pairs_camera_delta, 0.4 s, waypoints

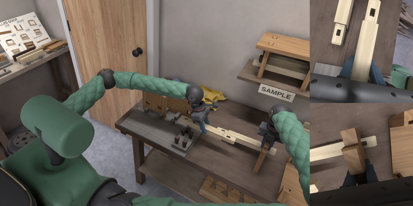R 526 206 1112, 1 77 64, 83 35 -43, 20. L 265 134 1216, 35 85 39, -55 53 -65, 36. Base. Camera 989, 0 -77 -64

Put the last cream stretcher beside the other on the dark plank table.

R: position x=+0 y=+2 z=+1 rotation rx=+0.1 ry=+0.0 rz=+0.0 grip=-20 | L: position x=+79 y=+36 z=-24 rotation rx=+0.1 ry=+0.2 rz=-0.3 grip=-35 | base forward=+0 left=+0 turn_left=+0.0
